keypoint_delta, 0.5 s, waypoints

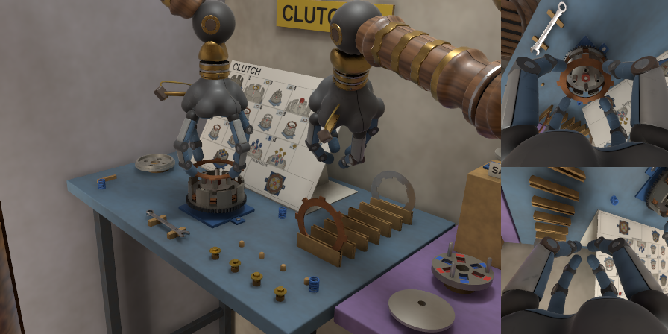R 180 327 917, 5 89 45, -31 -41 86, 23, tips 0 -21 179, 22 0 179, 0 21 178, -22 0 179. L -69 370 974, 0 100 1, -67 -1 74, 97, tips 0 58 178, 59 1 178, 0 -59 179, -61 0 179. Base. Camera 1307, 0 36 93, 100 -1 0

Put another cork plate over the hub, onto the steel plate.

R633503595472509382502545403i500500500m500500500r500501499 L500500500509500490490500512t500484496i473499493m500526492r528500493
